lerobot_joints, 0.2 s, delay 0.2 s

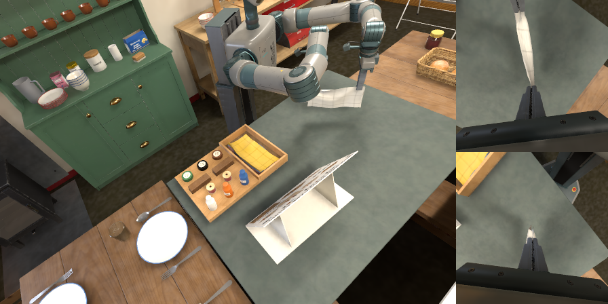R joints 108 29 -88 132 -72 88 87, 403 -87 194, 1 0 -100, -27 96 -1, 2. L joints 98 10 -83 89 97 -99 -85, 591 -33 194, 0 1 -100, -27 96 1, 2. Torso joints 622. Base. Camera 666 -1117 985, -45 49 -75, 85 48 -19
{"right_j1.pos": 108.0, "right_j2.pos": 29.2, "right_j3.pos": -87.9, "right_j4.pos": 132.3, "right_j5.pos": -71.7, "right_j6.pos": 87.9, "right_j7.pos": 87.2, "right_grip.pos": 2, "left_j1.pos": 97.9, "left_j2.pos": 10.4, "left_j3.pos": -82.8, "left_j4.pos": 88.6, "left_j5.pos": 97.3, "left_j6.pos": -99.2, "left_j7.pos": -84.9, "left_grip.pos": 2, "t1.pos": 621.9, "forward.pos": 0.0, "left.pos": 0.0, "turn_left.pos": 0.0}

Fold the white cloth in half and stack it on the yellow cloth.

{"right_j1.pos": 109.0, "right_j2.pos": 29.2, "right_j3.pos": -88.4, "right_j4.pos": 133.6, "right_j5.pos": -70.6, "right_j6.pos": 86.9, "right_j7.pos": 90.9, "right_grip.pos": 2, "left_j1.pos": 98.2, "left_j2.pos": 9.9, "left_j3.pos": -83.1, "left_j4.pos": 89.8, "left_j5.pos": 97.8, "left_j6.pos": -98.3, "left_j7.pos": -85.8, "left_grip.pos": 2, "t1.pos": 621.9, "forward.pos": -0.1, "left.pos": 0.0, "turn_left.pos": 0.0}
